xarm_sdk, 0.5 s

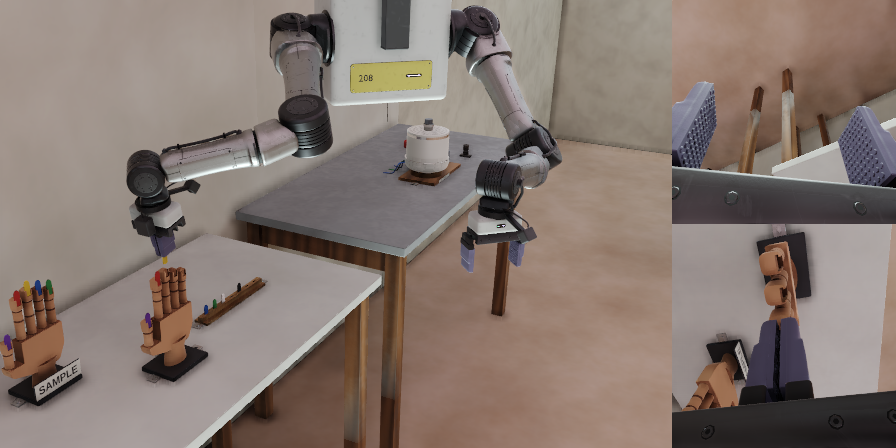R 371 -580 1066, -15 15 -98, 70 72 0, 1. L 576 52 1051, 0 0 -100, 0 -100 0, 94. Camera 1875 -636 1719, -89 25 -38, 27 96 0
right.set_servo_cartesian([371.1, -580.2, 1066.0, -180.0, -12.3, 135.8])
right.set_gripper_position(11)
left.set_servo_cartesian([576.0, 52.4, 1051.2, 180.0, 0.0, 0.0])
left.set_gripper_position(850)

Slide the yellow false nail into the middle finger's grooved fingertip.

right.set_servo_cartesian([371.8, -580.8, 1056.0, -180.2, -11.8, 135.8])
right.set_gripper_position(2)
left.set_servo_cartesian([575.8, 52.8, 1051.1, 180.0, 0.0, 0.1])
